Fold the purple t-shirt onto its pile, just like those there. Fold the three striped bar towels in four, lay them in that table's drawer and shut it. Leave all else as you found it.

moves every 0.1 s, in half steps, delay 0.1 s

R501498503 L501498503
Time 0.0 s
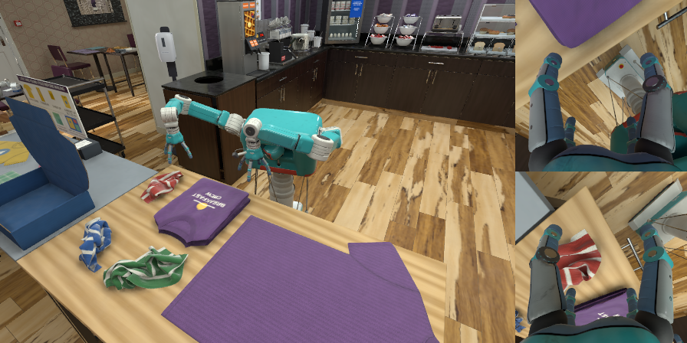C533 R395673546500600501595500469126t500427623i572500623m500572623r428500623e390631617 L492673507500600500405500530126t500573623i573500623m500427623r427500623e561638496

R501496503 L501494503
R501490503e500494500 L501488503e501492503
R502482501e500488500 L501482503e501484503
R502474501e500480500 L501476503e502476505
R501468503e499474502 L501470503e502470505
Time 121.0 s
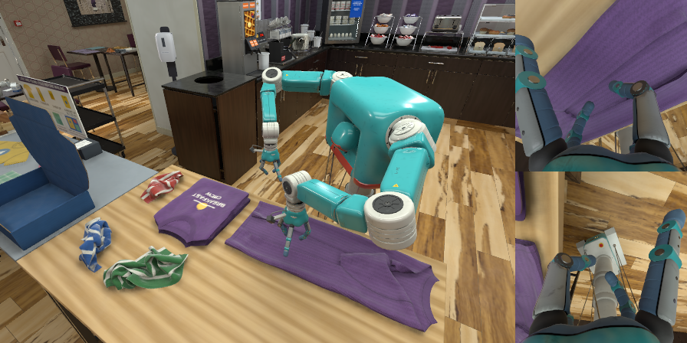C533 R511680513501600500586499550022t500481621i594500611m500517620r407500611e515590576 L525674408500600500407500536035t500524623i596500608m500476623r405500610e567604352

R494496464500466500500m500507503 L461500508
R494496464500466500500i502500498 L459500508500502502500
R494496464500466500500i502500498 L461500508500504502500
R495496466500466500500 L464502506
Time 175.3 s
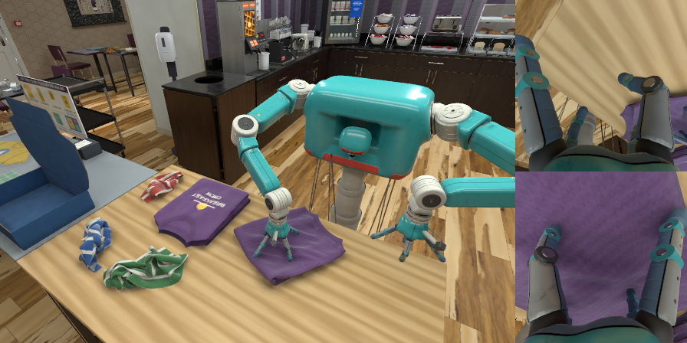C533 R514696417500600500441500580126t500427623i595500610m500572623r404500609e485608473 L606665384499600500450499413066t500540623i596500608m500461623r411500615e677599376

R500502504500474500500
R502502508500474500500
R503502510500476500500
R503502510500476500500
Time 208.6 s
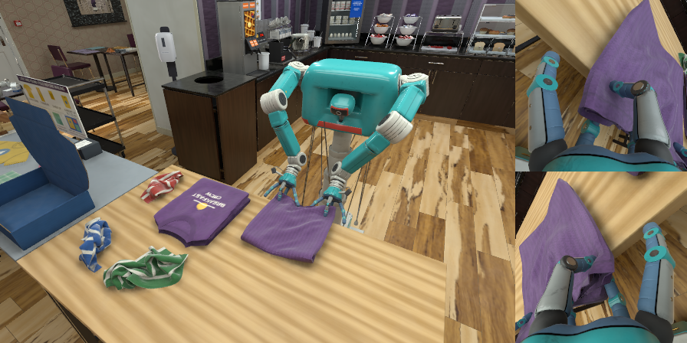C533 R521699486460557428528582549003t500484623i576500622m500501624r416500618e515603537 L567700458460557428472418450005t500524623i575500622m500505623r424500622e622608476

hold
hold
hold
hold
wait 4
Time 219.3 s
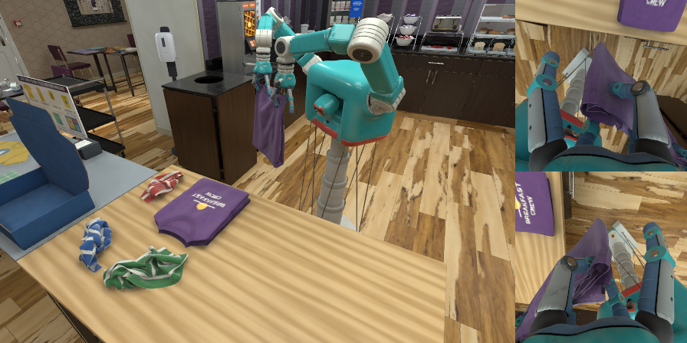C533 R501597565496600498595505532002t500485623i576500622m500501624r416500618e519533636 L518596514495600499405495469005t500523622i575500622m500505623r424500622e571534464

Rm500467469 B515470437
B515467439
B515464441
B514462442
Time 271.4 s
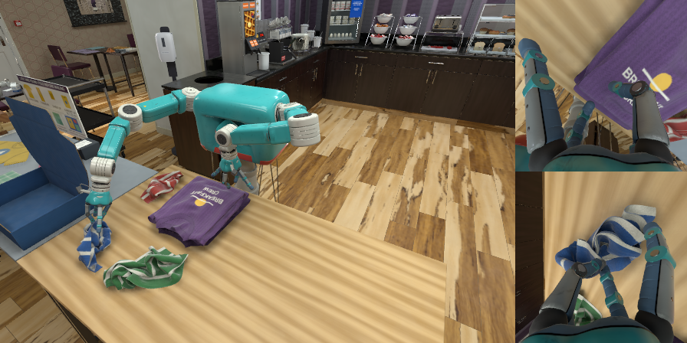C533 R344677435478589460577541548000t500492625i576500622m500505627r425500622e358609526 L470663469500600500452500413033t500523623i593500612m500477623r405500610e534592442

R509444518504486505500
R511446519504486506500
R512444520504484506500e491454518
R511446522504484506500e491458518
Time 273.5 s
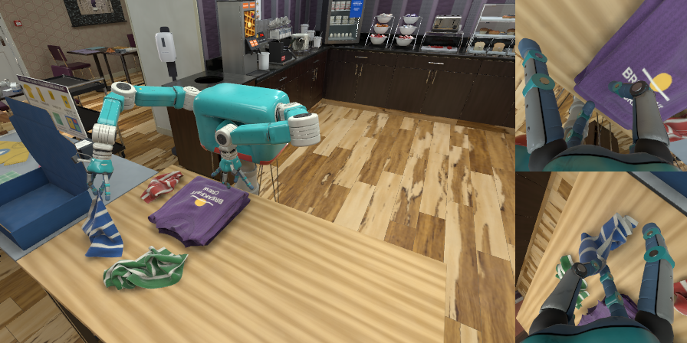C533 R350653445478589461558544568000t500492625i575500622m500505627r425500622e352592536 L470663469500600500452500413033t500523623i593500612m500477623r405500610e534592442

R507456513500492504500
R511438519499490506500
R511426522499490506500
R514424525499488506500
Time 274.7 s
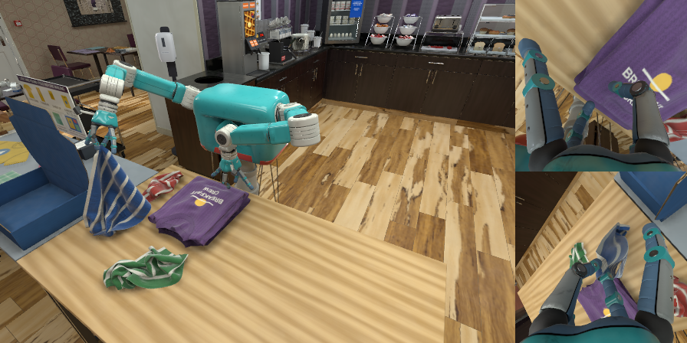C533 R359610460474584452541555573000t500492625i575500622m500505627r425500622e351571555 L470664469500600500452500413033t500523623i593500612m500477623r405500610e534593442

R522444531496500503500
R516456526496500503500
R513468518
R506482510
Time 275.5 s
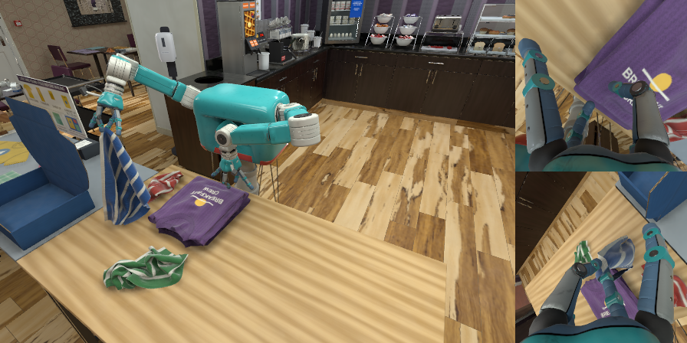C533 R363600466472582450540557572000t500492625i575500622m500505627r425500622e352567559 L470663469500600500452500413033t500523623i593500612m500477623r405500610e535592442

R501490503e496498500 L502490501e500496500
R501478503e493494496 L500480500e503494499
R501468503e491488495 L499468502e504488497
R501460503e494480495 L501460503e504482497
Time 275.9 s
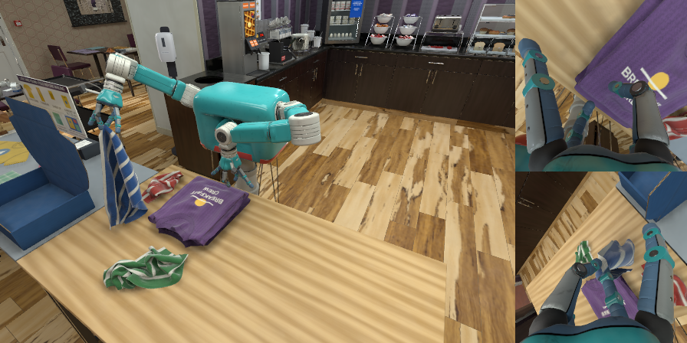C533 R363596466472582450540557572000t500492625i575500622m500505627r425500622e351566558 L470660469500600500452500413033t500523623i593500612m500477623r405500610e535591441

R501448503e496474495 L501450503e504476500
R501446503e496472494 L501448503e504474500
R502450501e497470496 L502450501e504470500
R502458501e497470496 L502458501e503470499
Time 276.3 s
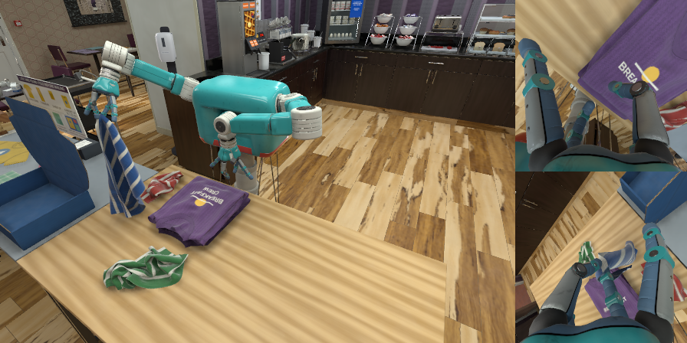C533 R363586466473582450540557572000t500492625i575500622m500505627r425500622e350560557 L470649469500600500452500413033t500523623i593500612m500477623r405500610e536585441

R502460501e496470498 L501458503e500472500
R501458503e496468498 L499456502e500470500
R501454503e496468498 L499456502e502468501
R502456501e496468498 L502458501e503470499
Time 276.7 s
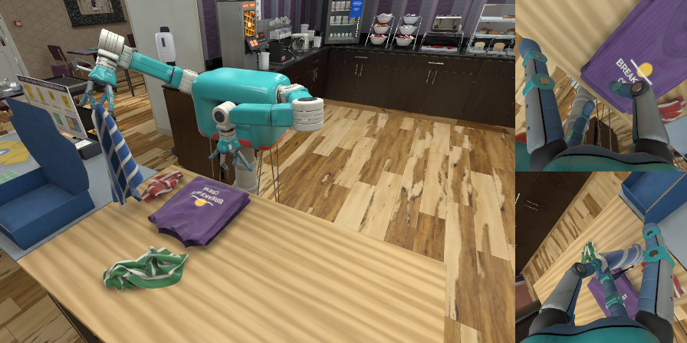C533 R363577466472582450540557572000t500492625i575500622m500505627r425500622e350553556 L470640469500600500452500413033t500523623i593500612m500477623r405500610e536578441

R502458501e496466498 L502458501e503470499
R501454503e496464498 L502454501e502466501
R501454503e496466498 L501454503e500464500
R501454503e497466496 L501454503e500466500
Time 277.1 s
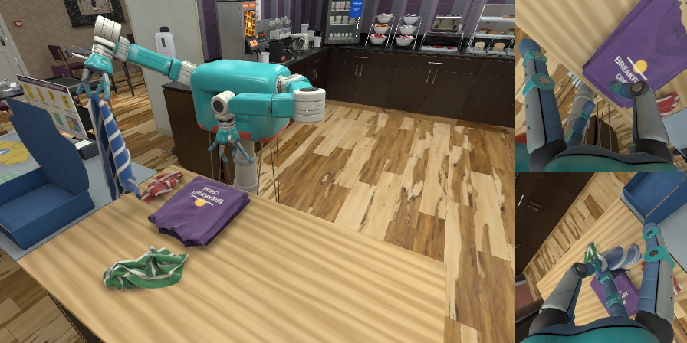C533 R363568466472582450540557572000t500492625i575500622m500505627r425500622e349545556 L470631469500600500452500413033t500523623i593500612m500477623r405500610e536571441

R502454501e497466496 L501456503e500468500
R500454500e497466496 L500456500e501470498
R499454502e497466496 L499454502e501470498
R501456503e497470496 L501456503e501472498
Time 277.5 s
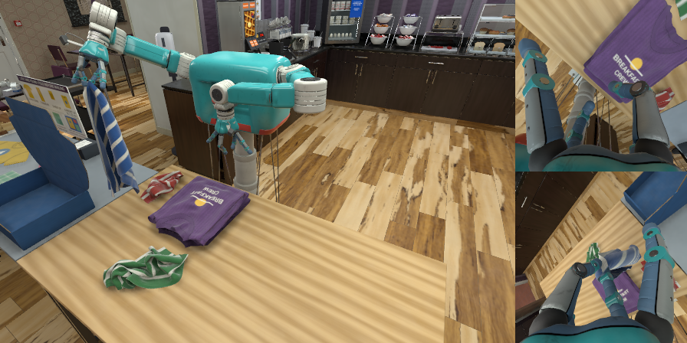C533 R363558466472582450540557572000t500492625i575500622m500505627r425500622e349537555 L470621469500600500452500413033t500523623i593500612m500477623r405500610e536564441

R503464504e496474495 L501462503e501476498
R501474503e493480496 L502474501e501484498
R500484500e495492497 L502486501e501496498
R502494501e497504496 Le500504500
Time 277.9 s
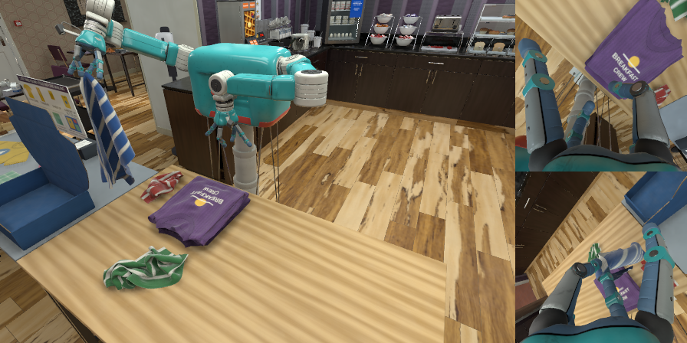C533 R363553466472582450540557572000t500492625i575500622m500505627r425500622e348533554 L470616469500600500452500413033t500523623i593500612m500477623r405500610e536560441

hold
R501494503
hold
hold
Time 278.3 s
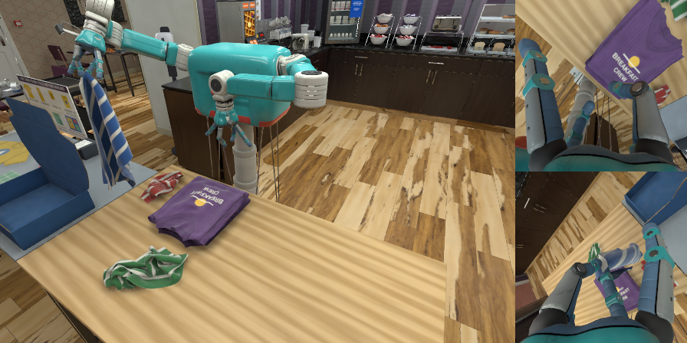C533 R363553466472582450540557572000t500492625i575500622m500505627r425500622e348534553 L470616469501600500452500413033t500523623i593500612m500477623r405500610e536561441

E502495
E514476
E532446
E548420
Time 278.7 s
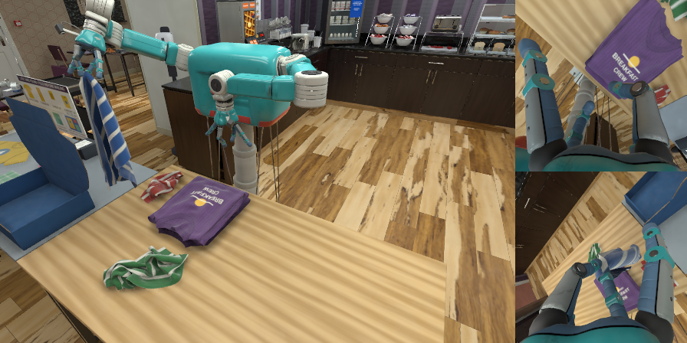C533 R363553466472582450540557572000t500492625i575500622m500505627r425500622e348534553 L470616469501600500452500413033t500523623i593500612m500477623r405500610e536560441

E553412
E544427
E527455
hold
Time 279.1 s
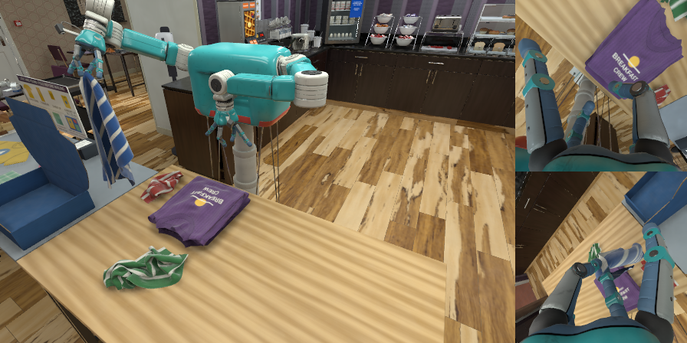C533 R363553466472582450540557572000t500492625i575500622m500505627r425500622e348534553 L470616469501600500452500413033t500523623i593500612m500477623r405500610e536560441

hold
hold
hold
hold
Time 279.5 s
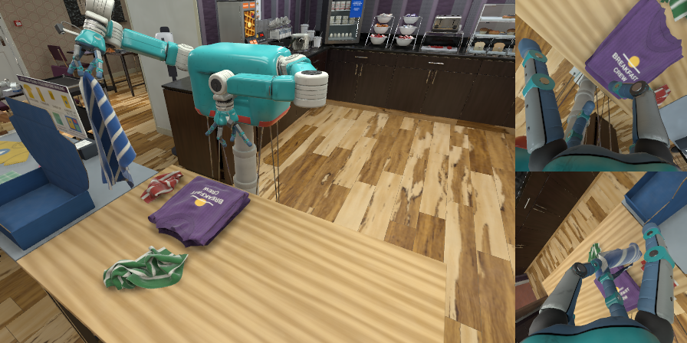C533 R363553466472582450540557572000t500492625i575500622m500505627r425500622e348534553 L470616469501600500452500413033t500523623i593500612m500477623r405500610e536560441

hold
hold
hold
hold
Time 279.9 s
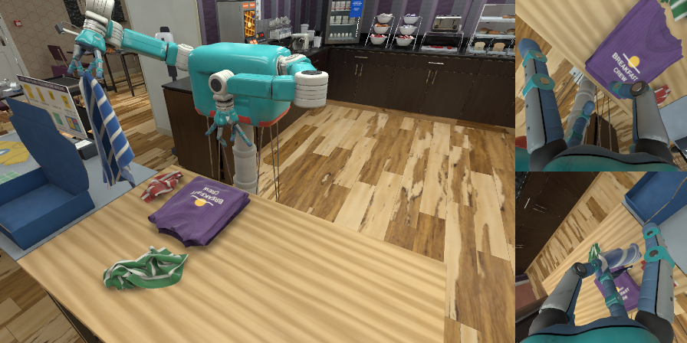C533 R363553466472582450540557572000t500492625i575500622m500505627r425500622e348534553 L470616469501600500452500413033t500523623i593500612m500477623r405500610e536560441

hold
hold
hold
hold
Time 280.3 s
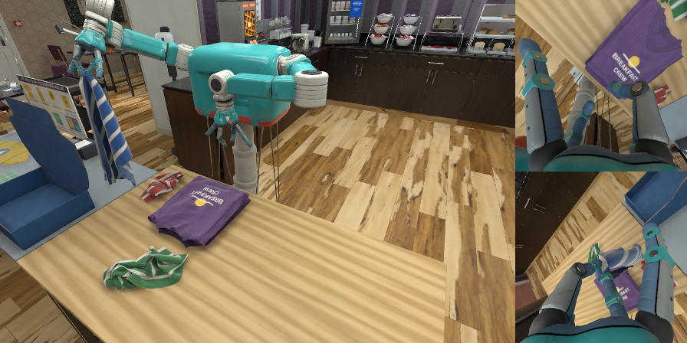C533 R363553466472582450540557572000t500492625i575500622m500505627r425500622e348534553 L470616469501600500452500413033t500523623i593500612m500477623r405500610e536560441

B499500500
B492500504
L500496503 B480500509
B466500516
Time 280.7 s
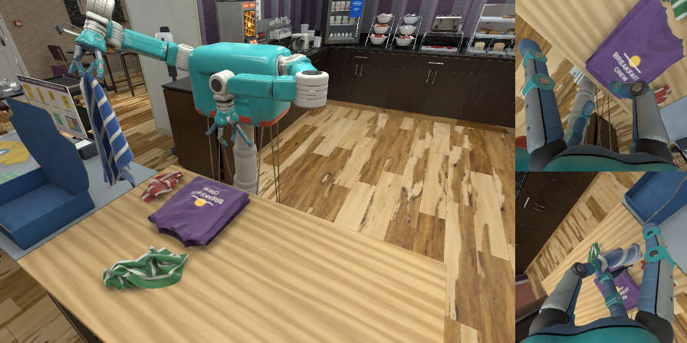C533 R365554467473582450539557573000t500492625i575500622m500505627r425500622e350534556 L472616472501600500453501412033t500523623i593500612m500477623r405500610e539560445

B455500521
L506494508 B447500527
R503496503 B441500531
B438500534
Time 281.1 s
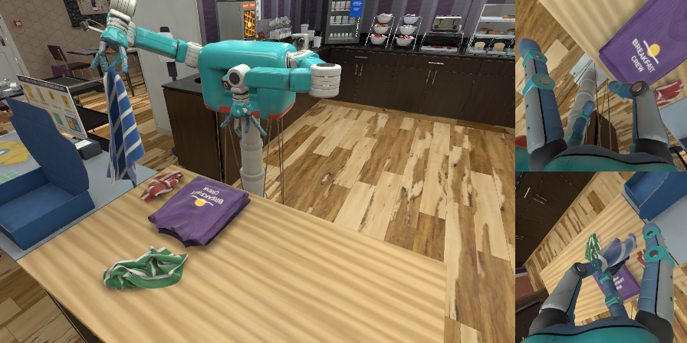C533 R381553482476582448535557574000t500492625i575500622m500505627r425500622e360534569 L487616493501600500457500410033t500523623i593500612m500477623r405500610e555560469

R501498501 B440501535
L501498504 B444501535
B452501536
B462502534
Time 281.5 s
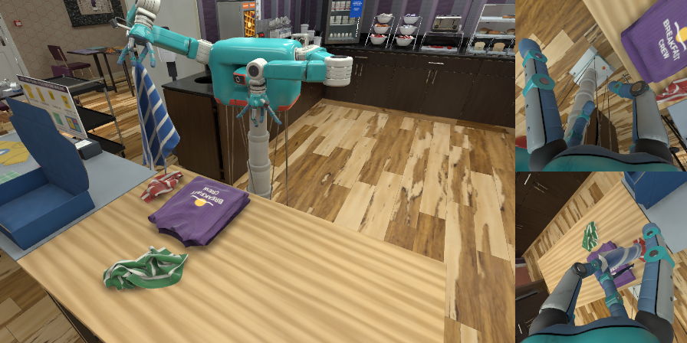C533 R396552500479582447530557576000t500492625i575500622m500505627r425500622e369534583 L502616516500600499463500407033t500523623i593500612m500477623r405500610e570560495

B474502529
B488502526
B498502521
B502502517
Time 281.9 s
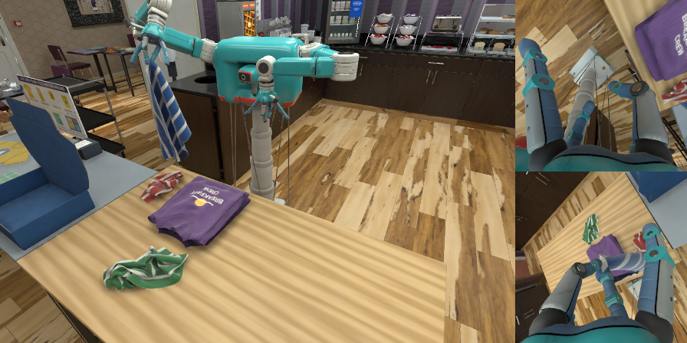C533 R404553500481582446526557578000t500492625i575500622m500505627r425500622e373534583 L508616522501600499468500405033t500523623i593500612m500477623r405500610e578560505

R497498500 B503503519
B504503525
B505505530
B506506536
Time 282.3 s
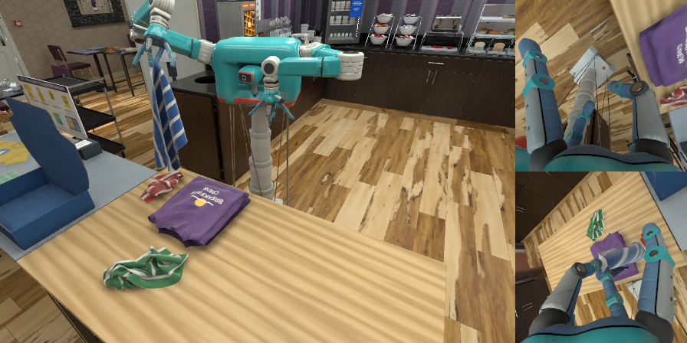C533 R411552492486582445520557579000t500492625i575500622m500505627r425500622e374534572 L514616522501600500475500403033t500523623i593500612m500477623r405500610e585560511

R502500496 B507507543
B509508549
B510510553
L503498501 B511512554
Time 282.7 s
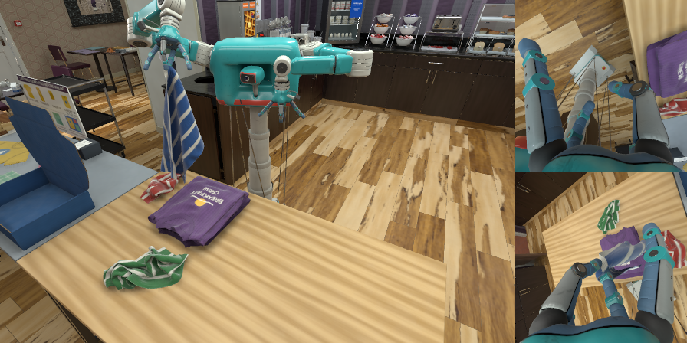C533 R430553475495582443507557582000t500492625i575500622m500505627r425500622e380534549 L527616522501600500492500400033t500523623i593500612m500477623r405500610e598560523

B512514557
R502496499 B513516561
B514518561
R502498500 L502498500 B515521560
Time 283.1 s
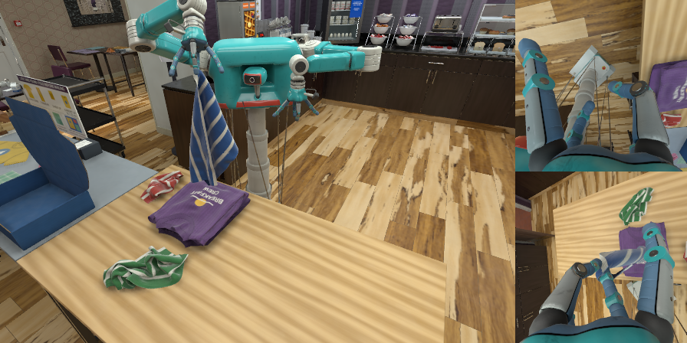C533 R461553458508582444488557581000t500492625i575500622m500505627r425500622e395534519 L544616526501600500515500401033t500523623i593500612m500477623r405500610e613560544

B515523560
B514525560
B514528560
B514531561
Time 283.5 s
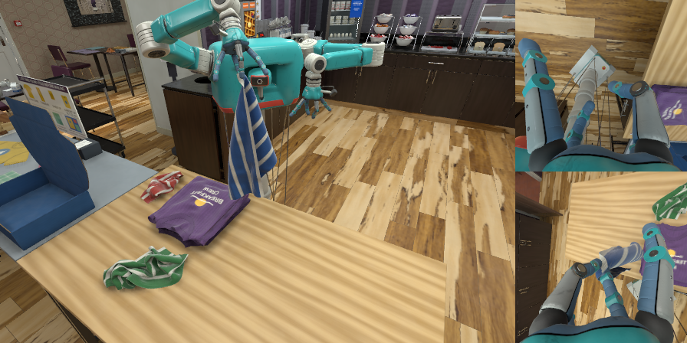C533 R496553447522582447469557576000t500492625i575500622m500505627r425500622e418534489 L560616533501600500538500408033t500523623i593500612m500477623r405500610e624560567

R502498500 B514533560
R502498500 B513535559
B512538557
B512540553
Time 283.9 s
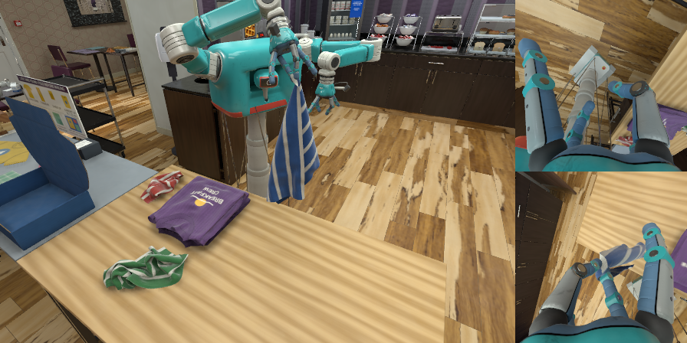C533 R533553444534582454451557566000t500493625i575500622m500505627r425500622e447534467 L575616543501600500559500419033t500523623i593500612m500477623r405500610e628560591

B511543549
B510545544
B508547540
B507550534
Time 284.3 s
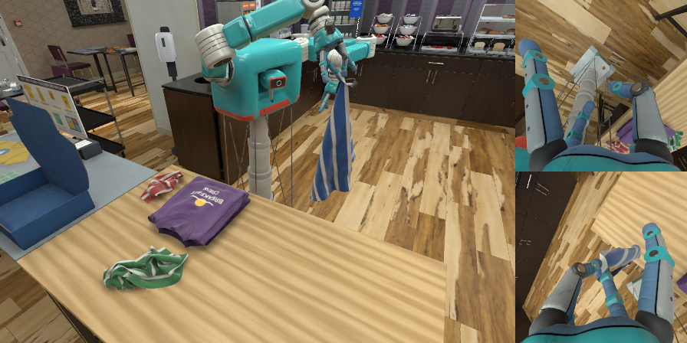C533 R565553448542582462439557555000t500493625i575500622m500505627r425500622e476534453 L586616553500600500574500433033t500523623i593500612m500477623r405500610e628560611

B506552528
R497498501 B505554522
B503555516
B502557508
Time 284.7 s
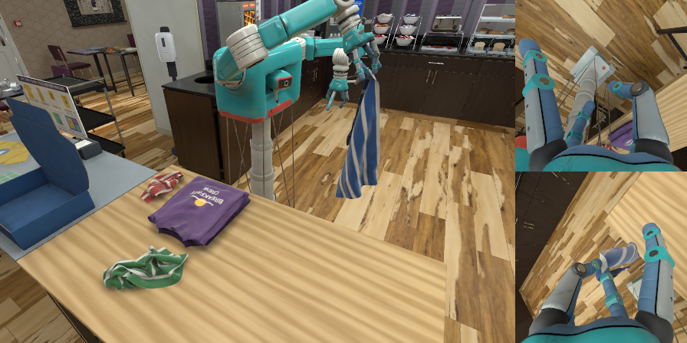C533 R585553453547582468432557546000t500493625i575500622m500505627r425500622e496534446 L592616560500600501582500443033t500523623i593500612m500477623r405500610e626560623

L499496502 B500558500
B498560493
R492494501 L494496501 B497560491
B499558503
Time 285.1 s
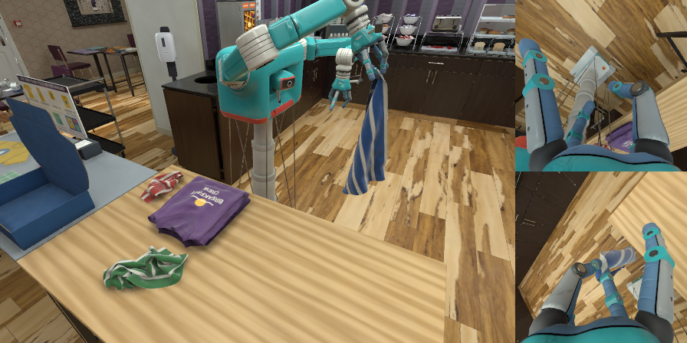C533 R585553452547582467433557547000t500493625i575500622m500505627r425500622e496534446 L593616559500600501582500443033t500523623i593500612m500477623r405500610e627560622

B508558510
B522558493
B534556480
B543555479
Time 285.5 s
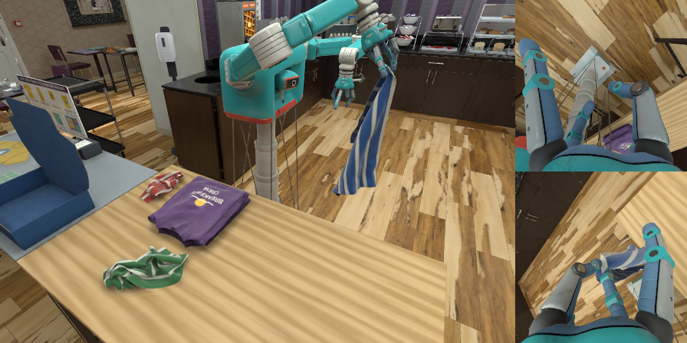C533 R600553452549582470430557543000t500493625i575500622m500505627r425500622e512534441 L602616559500600500585500447033t500523623i593500612m500477623r405500610e633560624

B551554478
B558553477
R502496504 B562552477
B565551477
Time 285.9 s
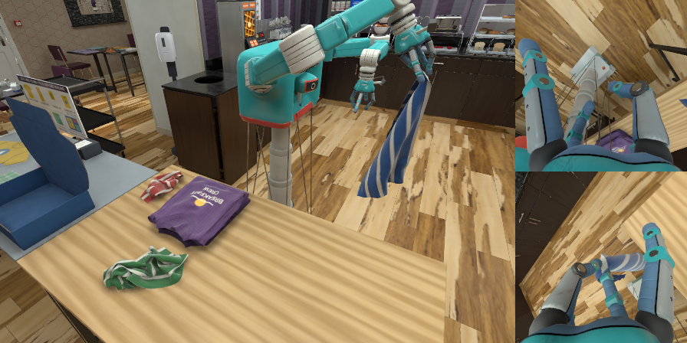C533 R621552440549582470430557543000t500493625i575500622m500505627r425500622e533534428 L623616547500600500585500448033t500523623i593500612m500477623r405500610e654560611

B566550477
B564549477
B559548476
B553547476
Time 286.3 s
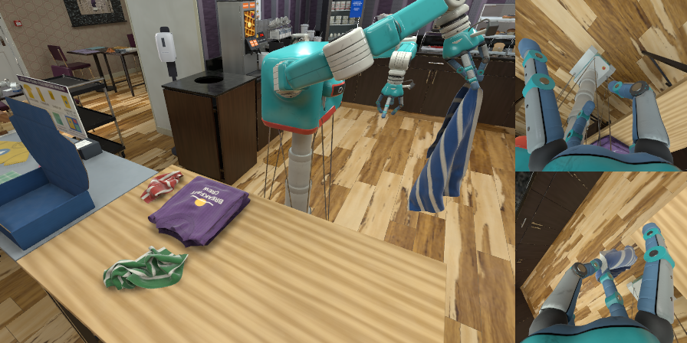C533 R645553425548582470430557543000t500493625i575500622m500505627r425500622e557534414 L647616533500600501585500448033t500523623i593500612m500477623r405500610e678560597

L494496501 B544546476
B535545476
B524545476
R492494504 B512545476
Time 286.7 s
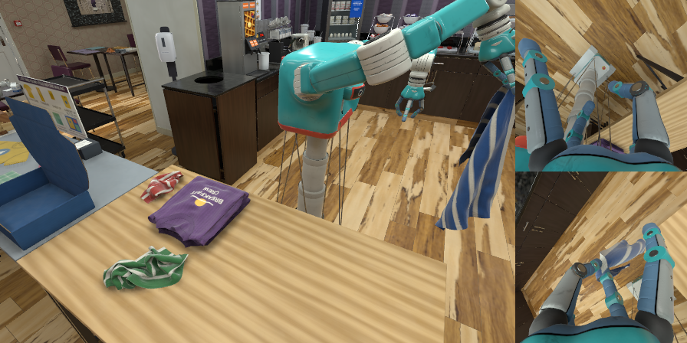C533 R659553417548582470430557543000t500493625i575500622m500505627r425500622e570534406 L660616524500600501585500448033t500523623i593500612m500477623r405500610e691560589

B504545474
B501544475
B500543483
B501542479
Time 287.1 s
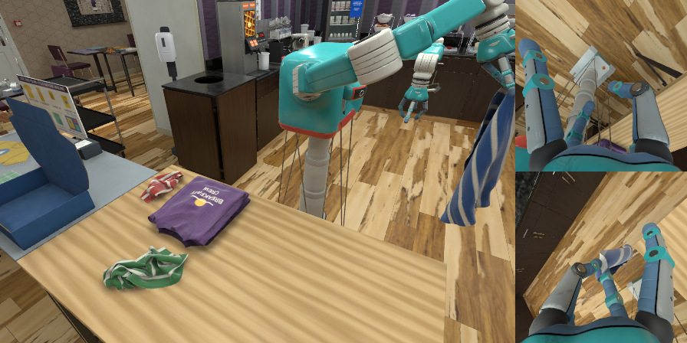C533 R651553413547582467433557547000t500493625i575500622m500505627r425500622e563534406 L660616520501600501582500443033t500523623i593500612m500477623r405500610e695560583

B503542470
B503541457
B503540442
R492496497 B503538442
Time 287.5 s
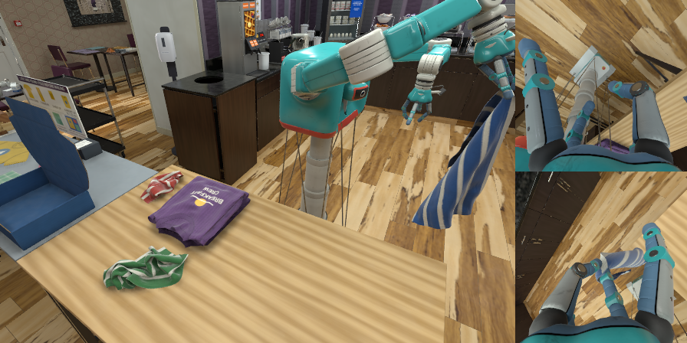C533 R642552406544582463437557553000t500493625i575500622m500505627r425500622e553534408 L660616512500600500576500435033t500523623i593500612m500477623r405500610e700560571

B504536442
L503500499 B504535428
B504534415
R490496498501502498500 L495496497500502500500 B504531414
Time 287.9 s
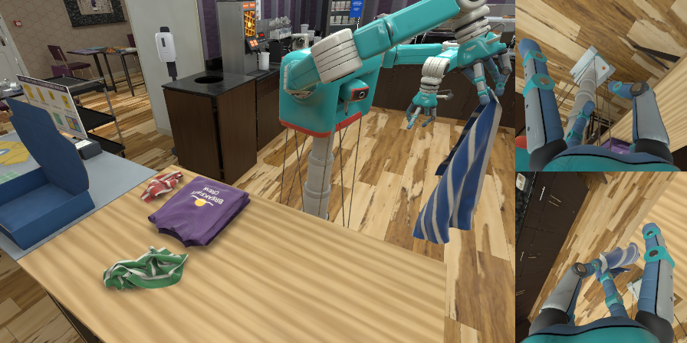C533 R624553396537582457446557562000t500493625i575500622m500505627r425500622e536534412 L658616498500600500566500424033t500523623i593500612m500477623r405500610e707561550

B504527417
B504525409
L501498498 B505522405
B506519405
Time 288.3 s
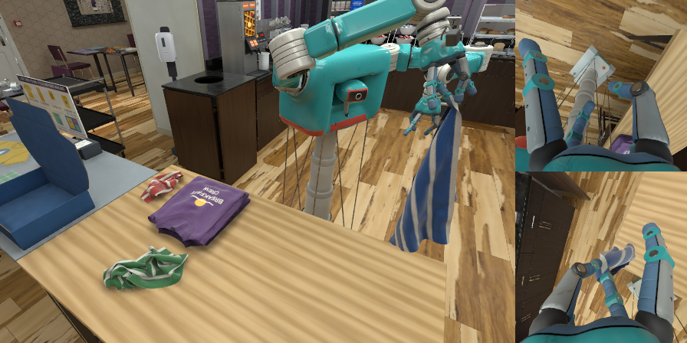C533 R596553388527582450461557572000t500493625i575500622m500505627r425500622e513534422 L651616480500600500547500412033t500523623i593500612m500477623r405500610e710561521

L498498500 B506516405
B507513403
R500496500 B508509405
R498498498 L498498500 B508506405
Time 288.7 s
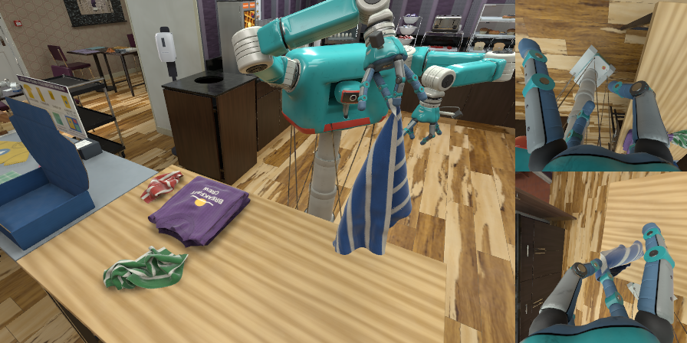C533 R566553387516582445478557579000t500493625i575500622m500505627r425500622e496534435 L640616464500600500527500404033t500523623i593500612m500477623r405500610e708561495

B509503405
B510500409
L500498500 B511497414
B511494417
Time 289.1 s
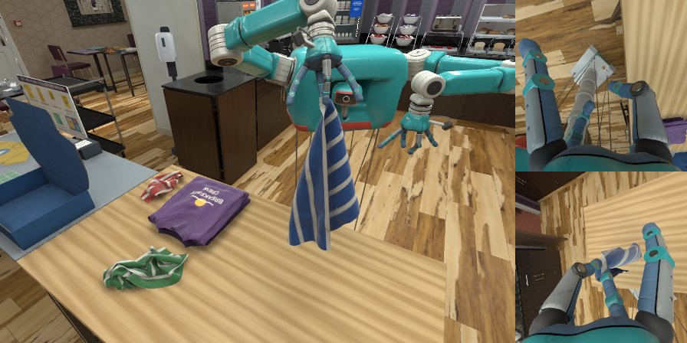C533 R527553394499582443502557582000t500493625i575500622m500505627r425500622e473534464 L621616447500600500498500400033t500523623i593500612m500477623r405500610e692561453

B512492422
B512489429
B511486440
B509483448
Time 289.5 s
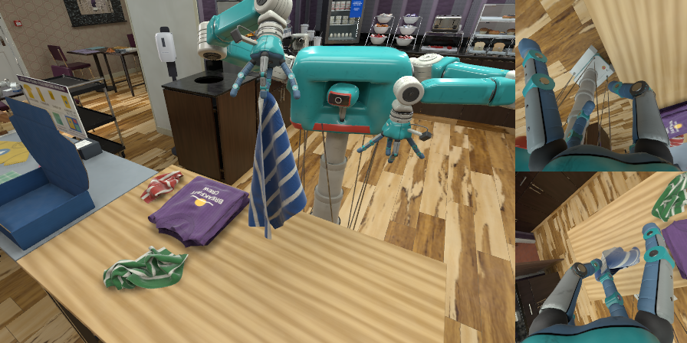C533 R496553408485582445523557579000t500493625i575500622m500504627r425500622e461534489 L600616435501600500472500404033t500523623i593500612m500477623r405500610e671561422

B508481458
R502498499 L501498502 B506479465
B504477470
B503475474
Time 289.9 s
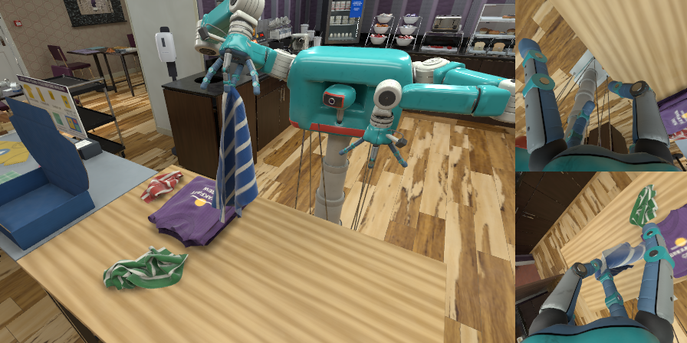C533 R478553419476582448536557574000t500493625i575500622m500504627r425500622e457534505 L585616428501600500456500410033t500523623i593500612m500477623r405500610e652561404

B502473477
B501471484
B499470487
B499469489
